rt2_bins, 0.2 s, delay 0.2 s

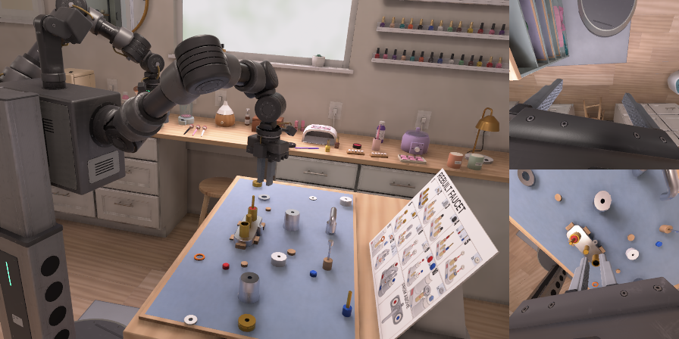R 210 -619 185, 0 0 -100, -19 -98 0, 20. L 456 -19 219, 0 0 -100, 0 100 0, 110. Base. Camera -749 -1034 619, 84 40 -36, 44 -89 6

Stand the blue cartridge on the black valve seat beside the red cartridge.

0 106 96 121 128 128 128 206 128 128 128 128 128 128 0 128 128 128
